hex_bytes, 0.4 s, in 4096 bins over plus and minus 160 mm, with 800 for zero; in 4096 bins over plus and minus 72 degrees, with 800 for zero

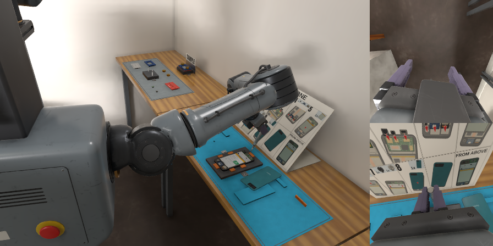R 346 636 933, 56 78 27, 43 0 -90, 15. L -365 800 837, 0 100 0, 98 0 19, 94. Base. Camera 1572, 2 55 84, 100 -3 0

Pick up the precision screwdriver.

72480F6DE80453C803DAB800800800800800800000800800800
